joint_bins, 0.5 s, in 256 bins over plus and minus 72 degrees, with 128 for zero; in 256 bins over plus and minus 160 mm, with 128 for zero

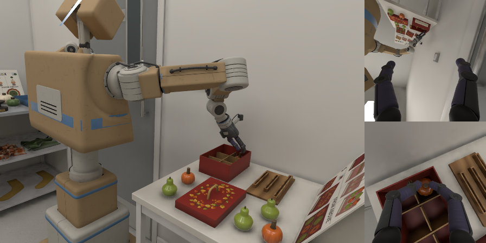R joints 108 53 -123 109 -63 -32 -102, 484 -432 80, 52 -28 -81, -44 -90 3, 14, tips 0 -15 146, 0 15 147. L joints 32 82 5 118 -55 50 8, 333 264 366, 23 -91 -35, 91 32 -26, 126, tips 0 75 146, 0 -74 147. Torso joints 498. Base. Camera -451 -858 450, 75 61 -25, 64 -77 5

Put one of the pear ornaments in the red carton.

140 130 133 131 115 138 131 29 128 127 128 128 128 128 128 128 128 128 128 128 128 255 128 128 128 128 128 128 128 128 128 128
